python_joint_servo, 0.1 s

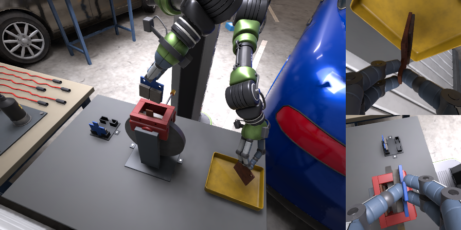R joints -40 30 76 -46 -98 -154, 542 11 387, -18 -53 -83, -98 17 10, 0, tips 0 -7 145, 12 9 146, -12 9 146. L joints 6 6 70 -42 -72 -33, 567 356 144, 56 17 -81, -56 80 -22, 0, tips 0 5 143, 12 -11 146, -12 -11 145. Torso joints 836. Base. Camera 913 181 675, -64 -18 -74, -31 95 3
right.servo_j([-0.699, 0.522, 1.333, -0.804, -1.717, -2.694])
right.gripper.move(0.000)
right.move_thumb(0.000, -0.007, 0.145)
right.move_index(0.012, 0.009, 0.146)
right.move_middle(-0.012, 0.009, 0.146)
left.servo_j([0.097, 0.104, 1.229, -0.733, -1.255, -0.568])
left.gripper.move(0.000)
left.move_thumb(0.000, 0.005, 0.143)
left.move_index(0.012, -0.011, 0.146)
left.move_middle(-0.012, -0.011, 0.145)
torso.move(0.836)
base.move(0.000, 0.000, 0.000)

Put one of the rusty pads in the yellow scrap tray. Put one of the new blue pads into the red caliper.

right.servo_j([-0.732, 0.524, 1.275, -0.799, -1.639, -2.707])
right.move_thumb(0.000, 0.019, 0.129)
right.move_index(0.012, -0.015, 0.133)
right.move_middle(-0.012, -0.012, 0.135)
left.servo_j([0.095, 0.107, 1.224, -0.735, -1.262, -0.559])
left.move_thumb(0.000, -0.016, 0.131)
left.move_index(0.012, 0.011, 0.135)
left.move_middle(-0.012, 0.010, 0.135)
